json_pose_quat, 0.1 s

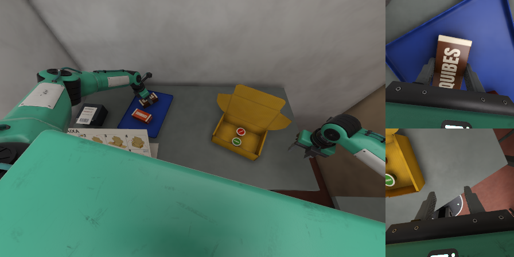R 464 -345 198, 1 1 -100, -24 -97 -1, 55. L 675 471 32, 16 -12 -98, -59 -81 0, 54. Base. Camera 119 18 818, 47 13 -87, 27 -96 0
{"right": {"position": [0.464, -0.345, 0.198], "rotation": [0.004, -0.993, 0.120, -0.003], "gripper": 0.055}, "left": {"position": [0.675, 0.471, 0.032], "rotation": [0.030, 0.946, -0.309, 0.096], "gripper": 0.054}, "base": [0.000, 0.000, 0.000]}

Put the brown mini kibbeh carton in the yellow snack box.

{"right": {"position": [0.464, -0.344, 0.198]}, "left": {"position": [0.675, 0.469, 0.044], "gripper": 0.052}}
